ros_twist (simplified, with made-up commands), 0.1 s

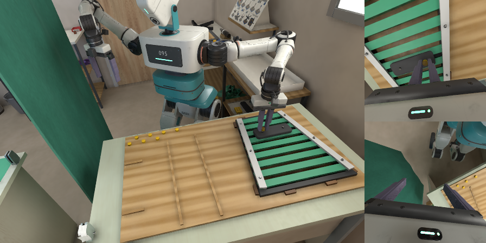R 311 -250 266, 0 0 -100, 0 100 0, 128. L 178 514 78, 0 0 -100, 50 -87 0, 18. Base. Camera 929 592 724, -64 -43 -64, -49 87 -10

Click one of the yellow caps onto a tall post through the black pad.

right_twist: {linear: {x: 0.000, y: 0.000, z: 0.000}, angular: {x: 0.00, y: 0.00, z: 0.00}}
right_gripper: {position: 0.128}
left_twist: {linear: {x: -0.003, y: -0.004, z: -0.011}, angular: {x: 0.00, y: 0.00, z: 0.00}}
left_gripper: {position: 0.000}
cmd_vel: {linear: {x: 0.000, y: 0.000}, angular: {z: 0.00}}
